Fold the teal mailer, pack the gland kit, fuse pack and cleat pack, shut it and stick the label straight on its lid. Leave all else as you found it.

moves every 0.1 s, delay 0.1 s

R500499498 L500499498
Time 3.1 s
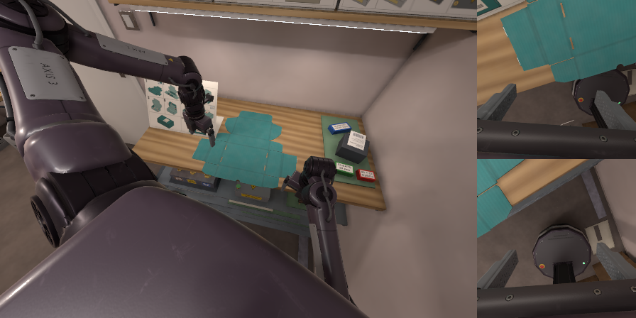C555 R557655312500600500580500440110e553621224 L461636371500600500580500440110e417525326 E537555

B502502505
B508507519
B515513537
B520518552
B524522560
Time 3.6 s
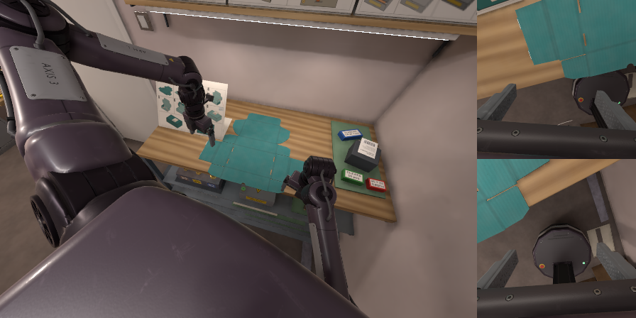C555 R557655313500600500580500440110e552622223 L461636372500600500580500440110e419525329 E537555

B525523563
B523522559
B519518549
R501498494 B513512534
B506505516
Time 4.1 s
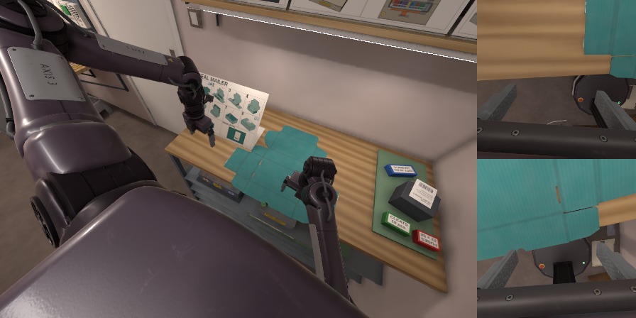C555 R557655311500600499580499440110e554621220 L461637370500600499580499440110e419525324 E537555

hold
hold
R501500499
hold
hold
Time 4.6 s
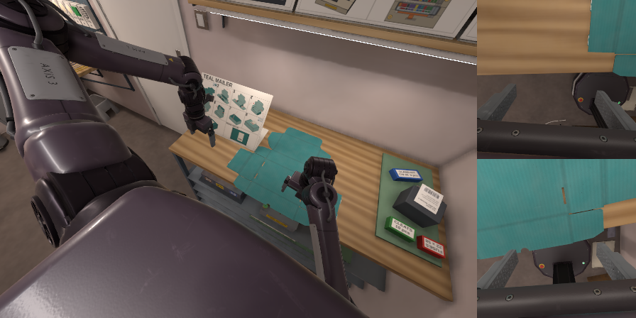C555 R557655312500600500580500440110e552622224 L461636372500600500580500440110e416525327 E537555

hold
hold
hold
E499500
R500499499 E486501
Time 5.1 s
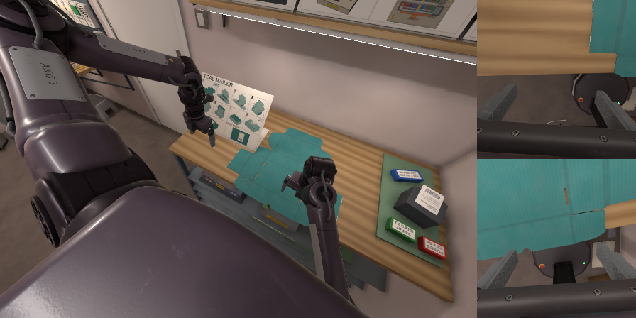C555 R557655312500600500580500440110e553621224 L461636371500600500580500440110e417525326 E537555

E458504
E425506
E401509
E394509
E407508
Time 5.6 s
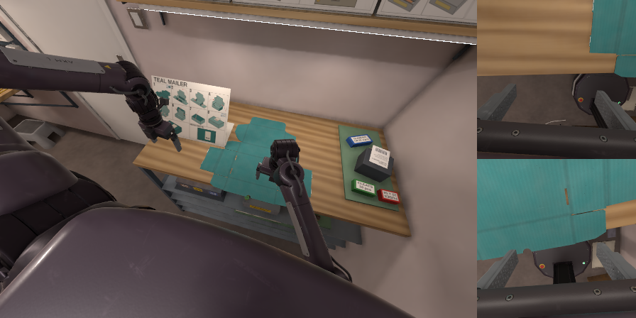C557 R529654326500600500595500469110e553621241 L419636352500600500595500469110e392524295 E519557

E437505
hold
hold
hold
hold
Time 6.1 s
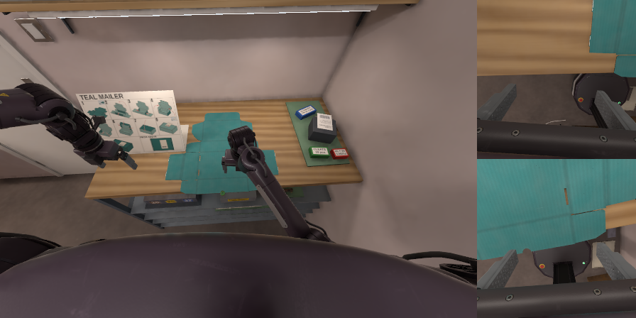C558 R502654331500600500600500496110e549621256 L390635325500600500600500496110e379524263 E503558

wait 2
R505497495506500499460 L493484495501502498460
R509494491513500498460 L485470490501505495460
R511492487516500498460 L484461484502508492460e500483473
R511491487517500497500 L486460480502509491500e505475473
R512491489518500497500 L494471483506505492460e501487468
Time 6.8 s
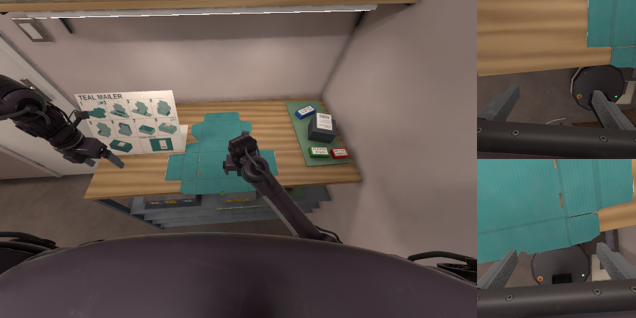C558 R505652328503599516600498496110e560622252 L385625322508600501599492489094e378521253 E503558

R512492491518500498460 L504488487510500493460
R511493491518500498460 L512501490513497494460
R511493491518500497460 L516508491515496495460
R512494492518500497460 L521513491516495494462
R514495494518500498460 L525517491517494494500
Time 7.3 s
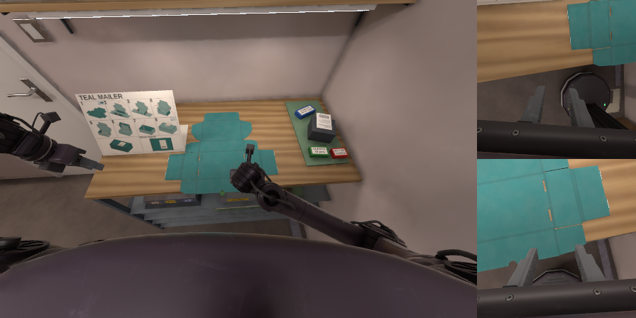C558 R510648323508587549600494494044e588613261 L386619316520596521597483485024e378517233 E503558

R516498496516500499470 L526519492516494494500
R517500497514498501500 L526520493515494495500
R524508501509495505500 L526523495516494495500
R533519506503492510500 L528525496517494494500
R535527512499490514500 L529526497515495495500
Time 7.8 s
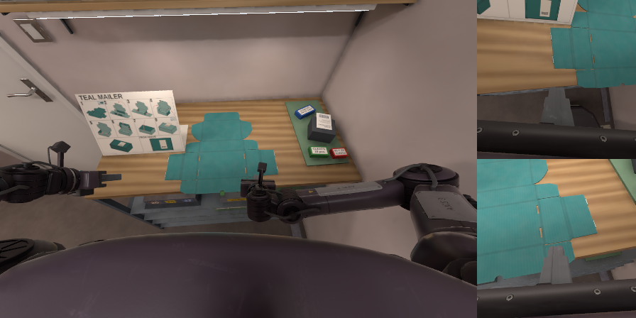C558 R520648322505570571600497496000e603582285 L400631312526582551597476490000e378519223 E503558

R532532518498489514500e531480475 L529529498511495497500
R525533518496491510500e525502469 L529535501504495501500
R517531516492494504500e511505483 L528541505494496507500
R509527513487497497500 L525544511488497510500
R504523510485500492500 L522544517486497510500
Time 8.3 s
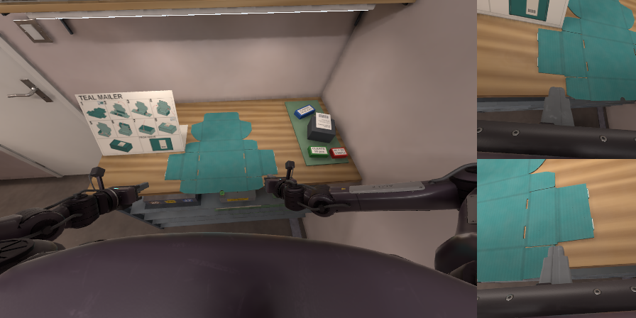C558 R534664332480573565598517511000e615571278 L415649314521575562597477495000e371537234 E503558

R502519508484501490500 L520544521485497511500
R501517506484501490500 L517541524485497511500
R501515504485501491500 L515535524487497510500
R500513503487501492500e470508523 L512529522489497509500
R500508501491501494500 L509519514492498506500
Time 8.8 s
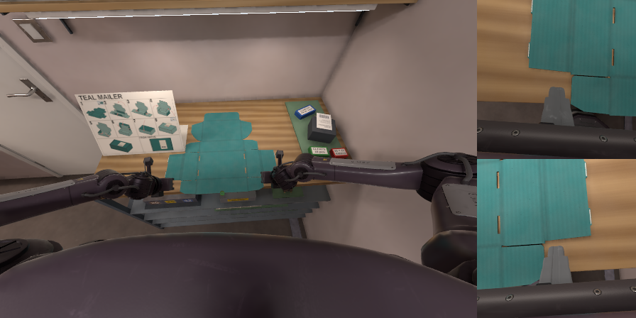C558 R535675336494591542600503507000e606576286 L425673325502591541600496505000e374565256 E503558

R500503500 L504507504496499503500
R501500497499500499500
R501499497
hold
hold
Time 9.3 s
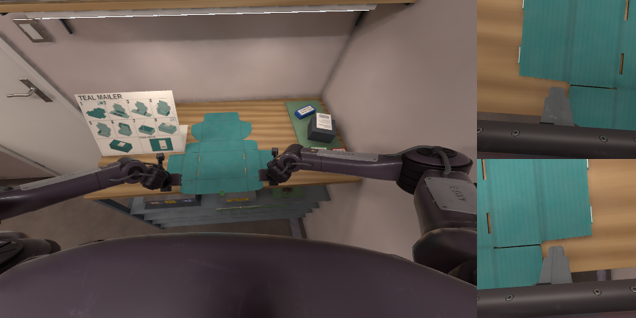C558 R535678336499594534600498506000e600577290 L427677329496594534600502507000e378572264 E503558

R498507500 L502507502
R496513500 L503513502
R494511499 L504511500
R494505499 L506505499
R493501498 L507501499
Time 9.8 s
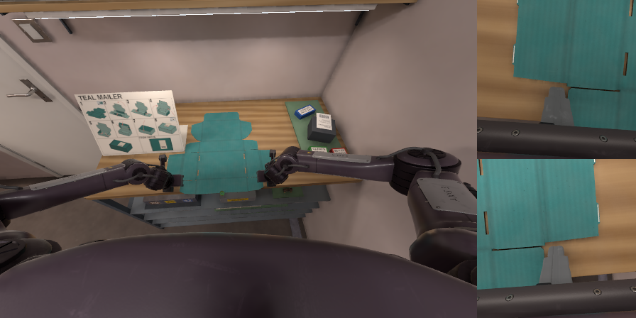C558 R533682336500594534600498506000e598579290 L428682330496594534600502507000e379575265 E503558

R493502498 L509501499
R501502499 L514501499
R510502500 L518501500
R520502501500499500500 L526501499e509508512
R526501502 L533501499
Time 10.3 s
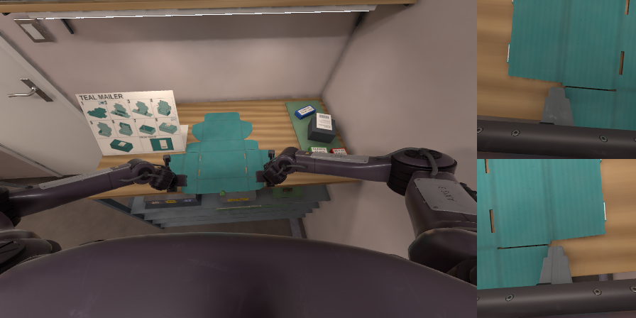C558 R533682337499594534600498506000e598580291 L432682331494594534600504507000e382577268 E503558

R526502502e511492495 L533501500500500498500
R521502501 L526501501
R512501501 L519501500
hold
L508501500
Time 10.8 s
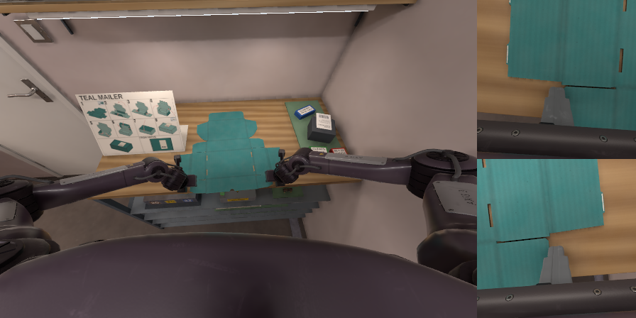C558 R543682338499594534600499507000e604576288 L441682330493594534600504508000e385581272 E503558

hold
R501500500 L506500500
R504495500 L503494500
R507489502500499500500 L499488499
R507488506500498500500 L492488498501498499500
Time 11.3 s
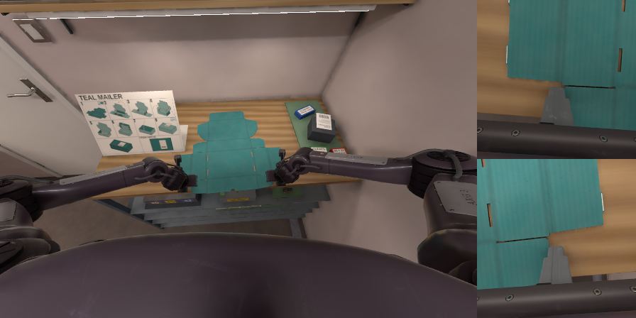C558 R544681337500594534600498507000e605576287 L442681330495594533600503507000e385581271 E503558

R504493508500497500500 L489494497501497499500
R500503506 L494504498500498500500
R497511502 L501511500
R496510500 L505510500
R495505499 L506505500
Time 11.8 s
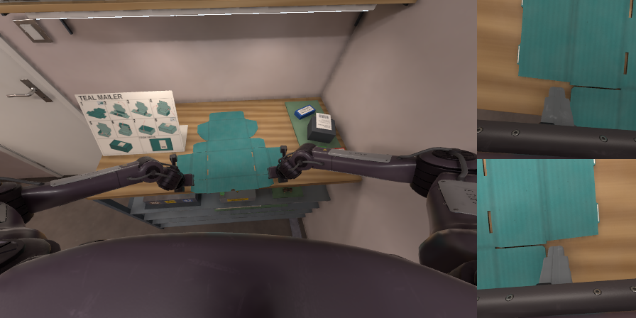C558 R545681341498594534599498511000e605575288 L439681330495594534599502510000e383580270 E503558

R494502498 L508501499
R492501496 L508501499
R494501490500501501500 L506501499500502500500
R498501486500502501500e502500499 L504501498500503499500
R498501487499502501500 L504501497
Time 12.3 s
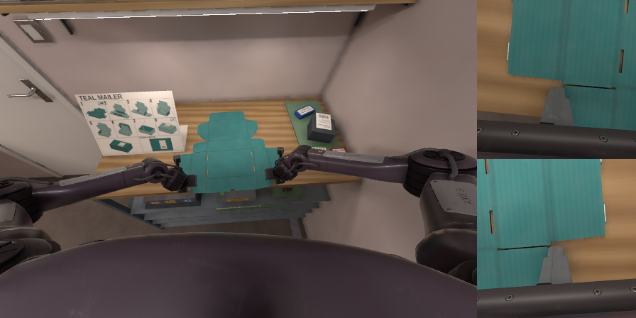C558 R543682340499594535600497509000e603577288 L441682330494594534600503509000e385581271 E503558

hold
hold
hold
hold
R504499498 L498498499500501499500
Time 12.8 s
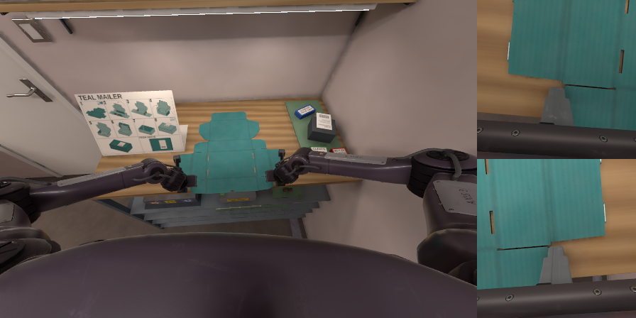C558 R543681337500594535600497507000e604576287 L441682329495594534600502508000e384581270 E503558

R507496497 L494494503500501499540
R501492488503500503500 L501484512499500499540
R488489476508501506500 L516477520497500499540
R480490467510501507500 L528480528497500500540e523507531
R475493463510501508500 L536487533497500500540
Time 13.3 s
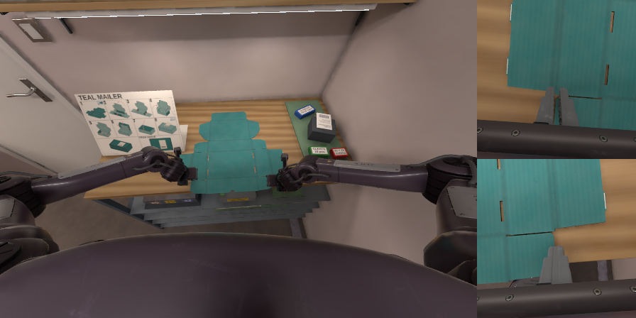C558 R541678331495591541600503507000e609575283 L445675336497595532600501507013e386580273 E503558

R471497464510501508500e501507494 L540495535497500500540
R468501465510501507500e492510503 L541501534498500499540
R465505469509501507500 L541505533498500499540
R463509473509501507500e474527509 L540506532498500500536
R461512485509501506500e469536504 L537506529499500500500
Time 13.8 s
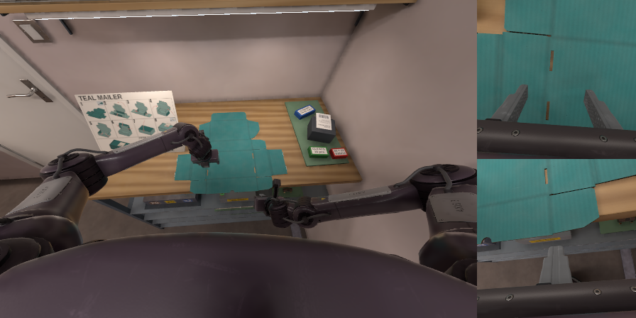C558 R523679312484581556599515506000e607580281 L466675355498596527600500507085e406587292 E503558

R461515496507501505500 L532507524
R466514507504500503500 L521509517500500500500
R474512516 L511511509
R485508522 L503509503
R494503522 L500508500
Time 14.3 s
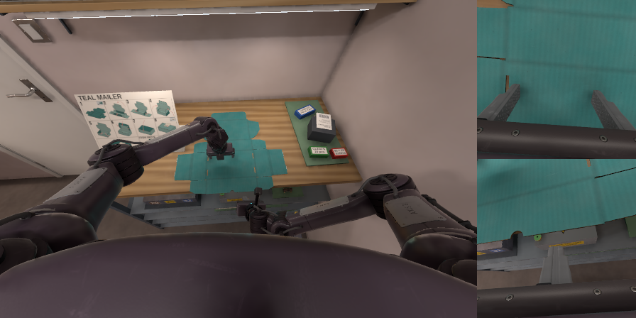C558 R506686314480575563598520507000e591595283 L479680366498597526600500507100e426589300 E503558

R499495514 L500508498
R500488506 L500510496
R500482505499500500500e509492500 L499511496
R500478508497499500500e513492498
R500475515495499500500e515495493
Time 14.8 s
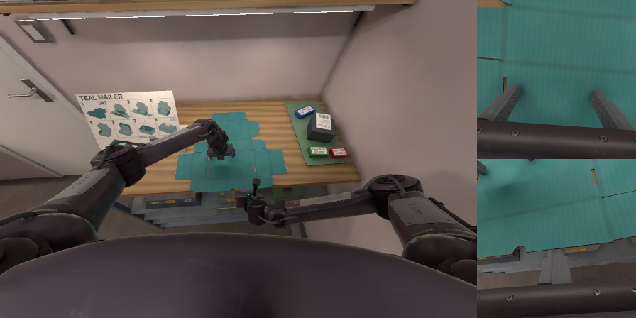C558 R505682321480576561598520507000e593595284 L479682367498596527600500507099e427590301 E503558

R500474521494499500500e513498491
R502476527493499500500e507500493
R504481532492499500500e500502498
R506489534490499499500e493503505 L499511495
R506496535489498499500e486501512
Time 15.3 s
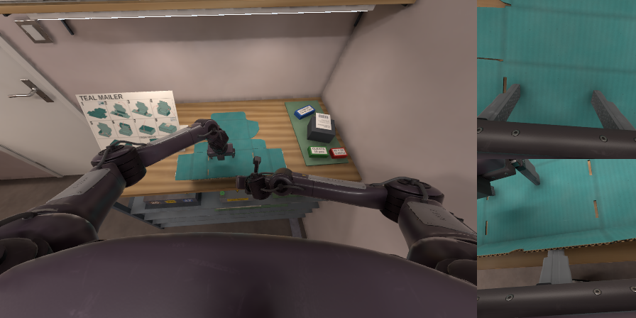C558 R506671333478584549598521508000e598594281 L479682368498596527600500508100e427590301 E503558

R506502532488498499500
R506506528487498499500
R507508521488498499500
R510508514489498498500
R520500500490499496500
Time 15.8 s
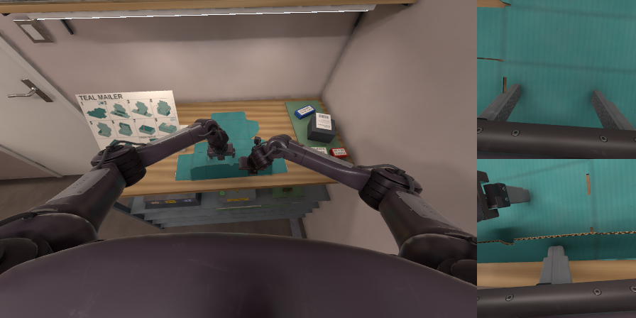C558 R509673346478593528597521508000e589594287 L479681367498596527600500508100e427590301 E503558

R529494486491499494500
R537498478493499492500
R541507476493499492500
R542515485493500494500e514495495
R539520498494500496500
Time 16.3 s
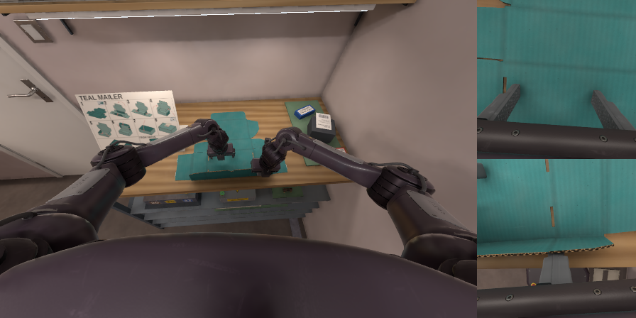C558 R526673338488598513599511508000e593591287 L479681367498596527600500508100e427590301 E503558

R524513512496500498500
R507504520
R493500526
R486499526
R478499522500500503500
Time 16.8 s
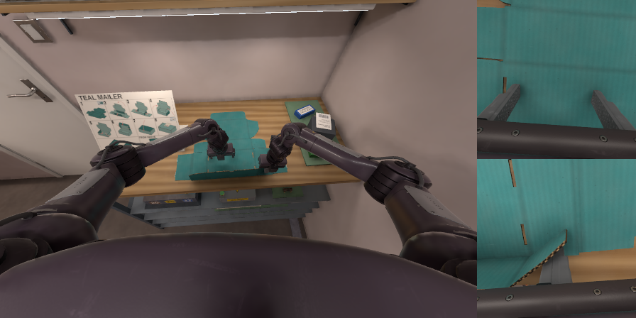C558 R532678346490599508599509507000e591589289 L479681367498596527600500508100e426590300 E503558

R472499517500500507500
R471500509500500509500
R472500501500500509500
R473500494500500509500
R475499488500500509500
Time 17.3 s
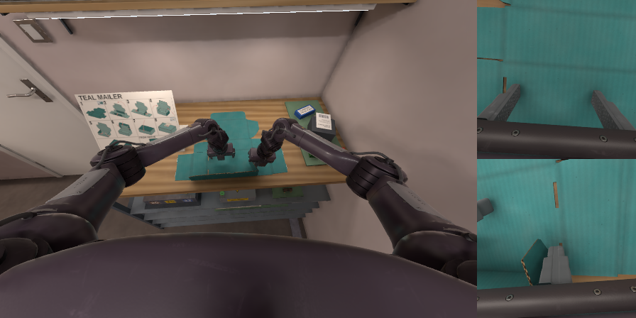C558 R518678351477597507597522507000e581590293 L479681367498596527600500508100e427590300 E503558

R480500483499500508500
R485500481499500507500
R490500484500500505500e507503493
R495500491
R501497509503501498500
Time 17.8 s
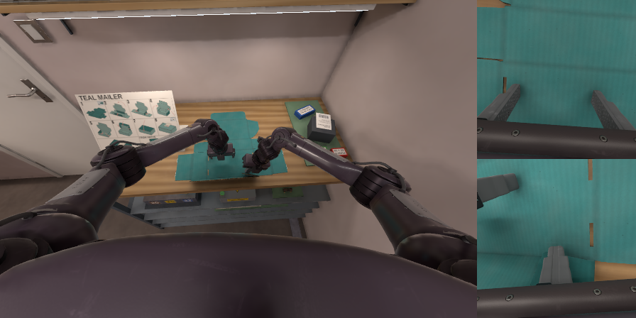C558 R509678344466594506594534507000e584595289 L479682367498596527600500508100e427590300 E503558

R505493528506501495500
R510492542509501493500
R516494548510502493500
R523496546509502493500
R530497543509502493500
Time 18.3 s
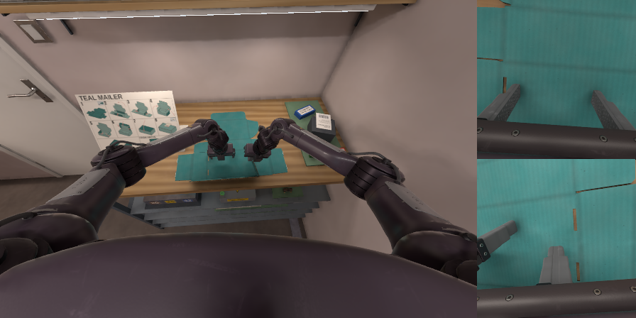C558 R515675362475595520597523508000e581591293 L479682367498596527600500508100e427590300 E503558

R534497539509502494500
R538498536508501494500
R540503533508501494500e499491506
R537508531509502493500e497494505
R530512524509502493500
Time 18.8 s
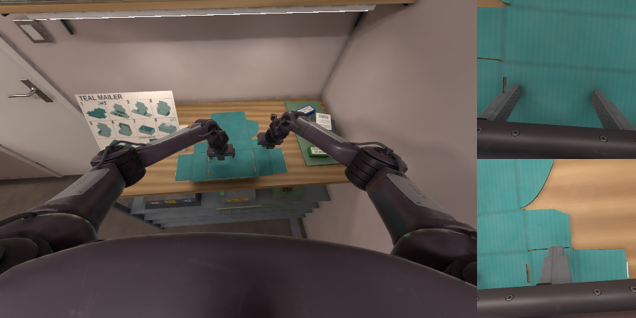C558 R534676383487593535599510509000e579586297 L479682367498596527600500508100e427590300 E503558

R521514517507501495500
R511510508504501497500
R503503502
hold
hold
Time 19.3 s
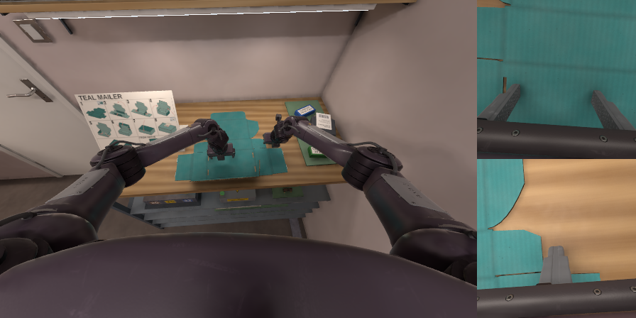C558 R542680389494590543600503507000e578586297 L479681367498596527600500508100e427590300 E503558

hold
hold
R499500499
hold
hold
R499499499
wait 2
R501500502500499500500
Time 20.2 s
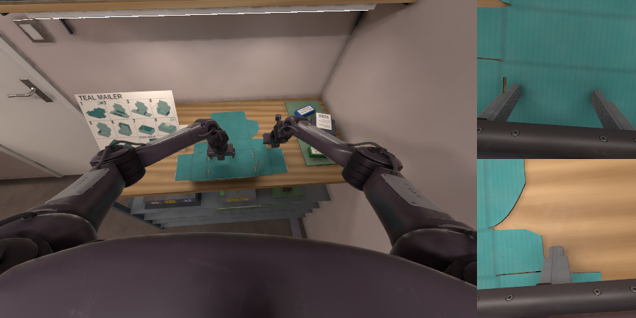C558 R542680389494590543600503507000e578586297 L479681367498596527600500508100e427590300 E503558

R500500504501498500500
R497502502
R495505499
R491505498
R487501499
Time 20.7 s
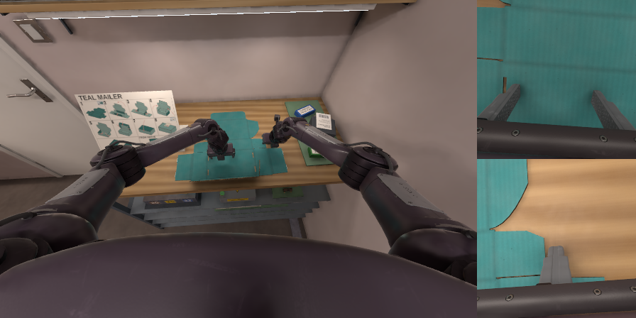C558 R541681390493590544600503509000e576587298 L479681367498596527600500508100e427590300 E503558

R489499499
R494496499
R493487499500499502500
R489477499499499503500
R481471498499500505500
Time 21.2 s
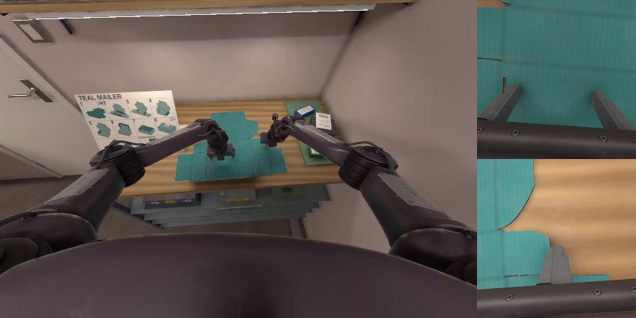C558 R538678390493590544600503509000e575587298 L478681367498596527600500508100e426590300 E503558

R478471498500500508500
R495488499500499510500
R516509501499499510500
R523525502499500510500
R515530502500500510500
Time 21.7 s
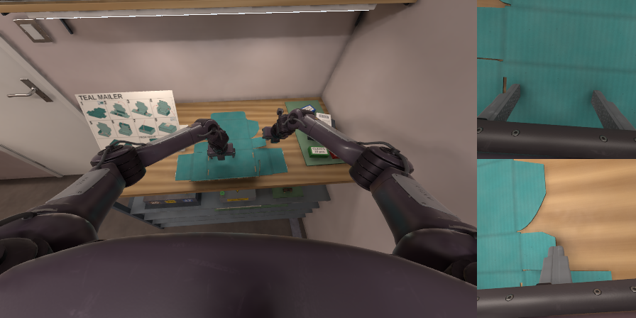C558 R539673390481589542598517509000e582585296 L479681367498596527600500508100e427590300 E503558

R497522498499500509500
R484506497499500509500
R480492498500500507500e497498502
R481483497500500505500
R472476496
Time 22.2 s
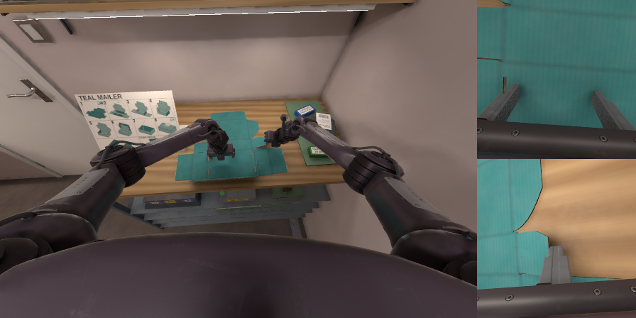C558 R536678390468585542594532508000e579588296 L479681367498596527600500508100e426590300 E503558

R463478495
R458483497
R456492497
R457507496
R463520497500500501500
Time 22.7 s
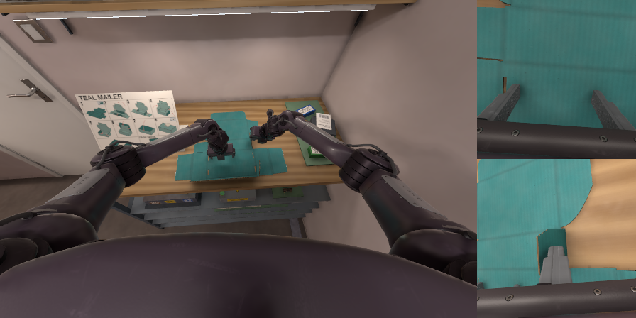C558 R516670388466585541594534509000e577588297 L479681367498596527600500508100e427590300 E503558

R473526496
R484522495500499500500 L498510495
R498502487500495497500 L499504495
R508482477500490495500e532494498 L497494494498501500460
R510482474499486494500 L490480492498501499460
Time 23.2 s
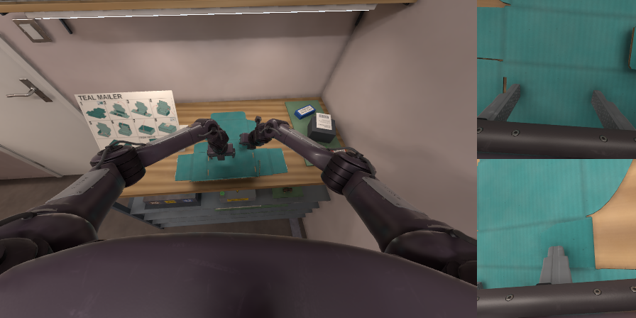C558 R507677383466585539594532514000e567591296 L479681366498596526600500508100e427590299 E503558

R506489475499484493540 L482465491498500498460e476486500
R501495474499483492540 L474461483497500498460
R498497475499483492540 L470463475496500498460
R498499477499483492540 L470471466496500498460
R497500479499483492540 L472479460496500498460e464491481
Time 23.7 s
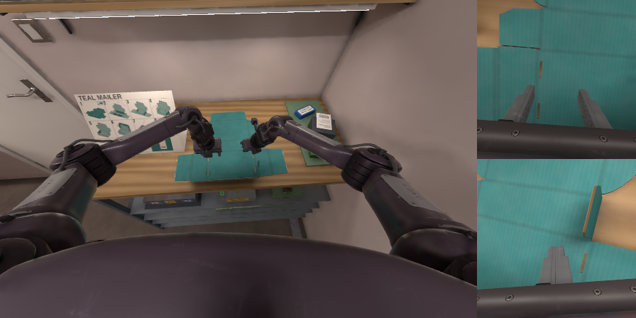C558 R509673370468591528589519541006e578587296 L467664357501598521600497508054e411584296 E503558

R497501480499483492540 L476487453496500498460e464485481
R496502481499483492540 L479492449496500498467e467486479
R495504483499483492540 L482498447496500498500e471492475
R495505487499483492538 L485505447496500498500e476495474
R494508490499483492500 L489518453496499498500
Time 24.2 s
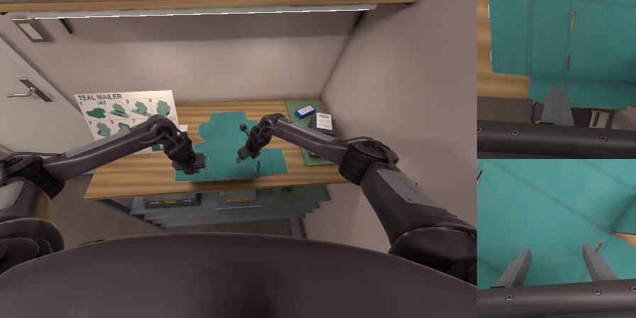C558 R506674361475595517573507568078e575584299 L455659331505599515599494508000e391578283 E503558

R494510493499484493500 L492530462496499498500
R494511494499484493500 L495537479496500498500
R495511496499485493500 L498537495
R497508497500491496500 L501524501
R501507498 L501508504
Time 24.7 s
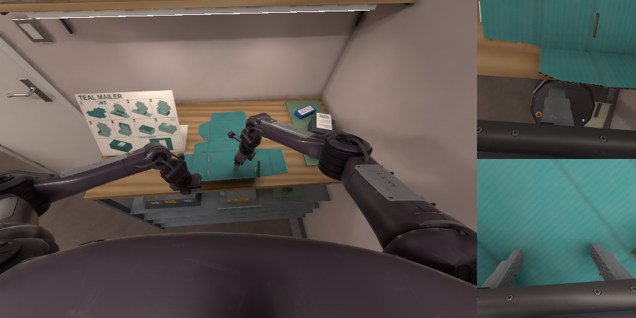C558 R503680358484598509550500586094e562582302 L452676318508599509599491509000e387581274 E503558

R503510498 L500502521
R502512498 L499503539
R502513498 L497503540
L498501533
L503500529
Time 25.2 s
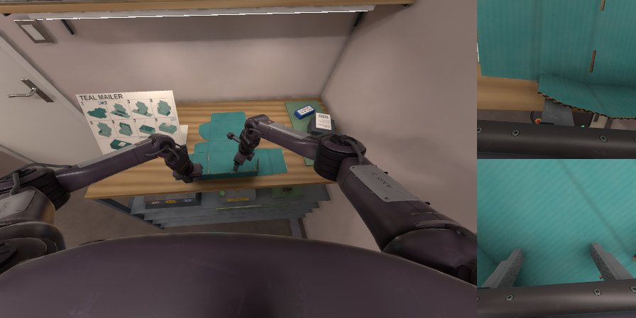C558 R502682360484598509549500587094e559583304 L451678334508599509599491509000e392584281 E503558

L509500529
L519499526500500497500
R502513498 L526499521501500493500
L528499513501500491500
L528500506501500491500
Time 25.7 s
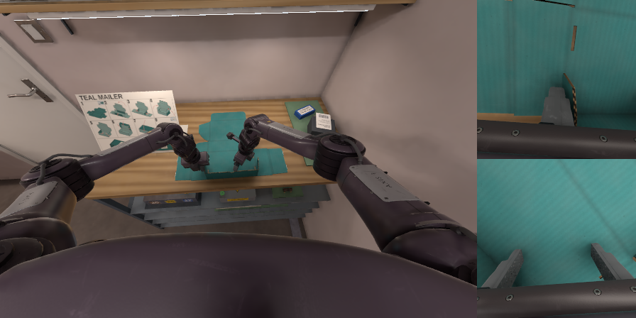C558 R502682359484598509549500587094e558582303 L460678348517598510598482508000e401587289 E503558

L528500499501500491500
L527500492501500491500
L523500487501500492500
L518500484501500493500
L512500486
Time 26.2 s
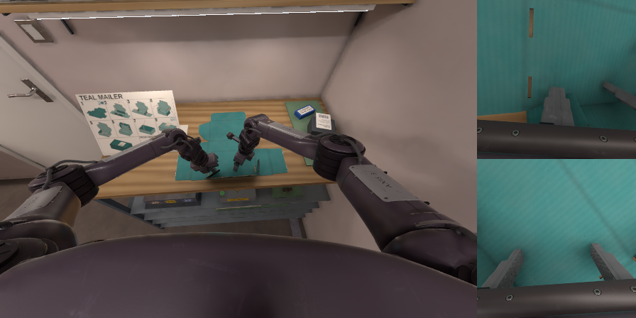C558 R502682359484598509549500587094e558582304 L473678344530595512595469508000e402590287 E503558

L506500492
L498497510502499502500
L491493528505499505500
L484493541508499508500
L478495545509498509500e507490514
